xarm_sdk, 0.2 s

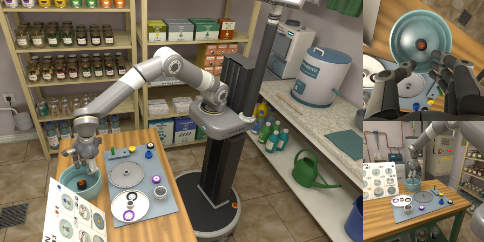R 759 39 122, 10 -11 -99, 19 -97 13, 33, tips 0 -29 176, 30 27 178, 0 27 178, -30 27 178. Base. Camera 846 909 987, -44 -68 -59, -86 50 7
arm.set_servo_cartesian([758.8, 39.4, 122.5, 172.7, -4.6, 11.5])
arm.set_gripper_position(185)
arm.move_thumb(0.0, -29.5, 175.7)
arm.move_index(30.3, 26.7, 178.4)
arm.move_middle(0.0, 26.9, 178.2)
arm.move_ring(-30.3, 26.6, 178.4)
base.move(0.0, 0.0, 0.0)

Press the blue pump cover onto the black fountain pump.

arm.set_servo_cartesian([708.4, 32.2, 135.3, 173.7, -4.3, 8.4])
arm.set_gripper_position(239)
arm.move_thumb(0.0, -33.3, 175.7)
arm.move_index(30.3, 32.0, 178.4)
arm.move_middle(0.0, 32.3, 178.2)
arm.move_ring(-30.3, 32.0, 178.4)
